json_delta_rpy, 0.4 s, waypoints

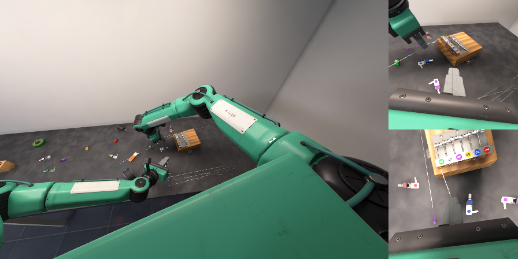R 634 -22 55, -1 -39 -92, -100 7 -2, 0. L 460 -6 114, 65 -60 -47, -68 -73 0, 0. Base. Head -22 51. Camera 127 -27 750, 57 -24 -78, -38 -93 0

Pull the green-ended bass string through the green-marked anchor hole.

{"right": {"position": {"x": -0.2, "y": 0.5, "z": -0.2}, "rotation": {"roll": -1.2, "pitch": 0.0, "yaw": 0.5}}, "left": {"position": {"x": 0.0, "y": -0.2, "z": 0.1}, "rotation": {"roll": 0.1, "pitch": 0.0, "yaw": 0.0}}}
